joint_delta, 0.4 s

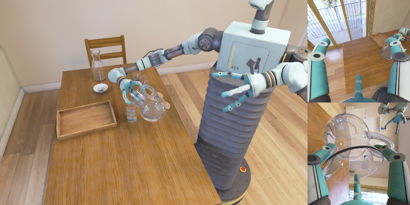R joints -5 57 14 53 -97 139 54, 321 -495 234, 30 94 -13, 56 -6 83, 110, tips 0 -70 146, 47 20 148, -62 28 148. L joints 73 36 -52 141 -147 78 -43, 434 -23 518, 50 -79 -35, -70 -61 39, 142, tips 0 82 147, 71 -41 147, -71 -41 147. Torso joints 464. Camera 1119 88 1012, -66 -39 -64, -52 86 0

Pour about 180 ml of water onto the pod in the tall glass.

R399445674749467353718485t500530501i468488491m533488501 L499501500501500499500500
